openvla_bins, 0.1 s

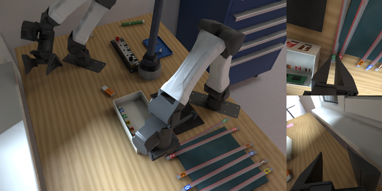R -395 -87 935, -2 96 -26, -100 -2 1, 75. L 92 179 843, -1 66 75, 50 65 -57, 15. Camera 773, 0 -65 -76

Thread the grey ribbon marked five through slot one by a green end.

128 128 128 128 128 128 255 128 128 128 126 124 132 51
